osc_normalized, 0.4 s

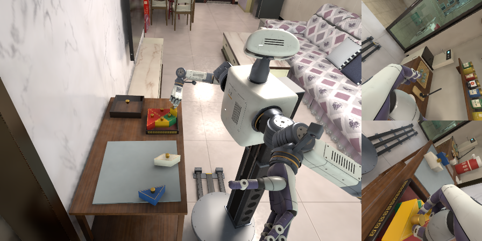R 236 -536 119, 32 -3 -95, 21 98 4, 7, tips 15 30 124, 16 60 125, 7 44 70, -10 38 59, -21 40 56. L 400 528 636, 99 11 -7, 13 -92 36, 96, tips 15 12 123, 21 -106 124, 4 -106 125, -13 -107 122, -28 -104 102. Base. Camera 611 708 1048, -25 -73 -63, -96 29 5

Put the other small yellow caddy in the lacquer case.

[0.024, -0.007, -0.120, 0.000, 0.000, 0.000, 1.00, 0.000, 0.000, 0.000, 0.000, 0.000, 0.000, 0.000, 0.000, 0.000, 0.000, 0.000, 0.000, 0.000, 0.000, 0.000, 0.000, 0.000, 0.000, 0.000, 0.000, 0.000, -1.00, 0.000, 0.000, 0.000, 0.000, 0.000, 0.000, 0.000, 0.000, 0.000, 0.000, 0.000, 0.000, 0.000, 0.000, 0.000, 0.000, 0.000, 0.000]
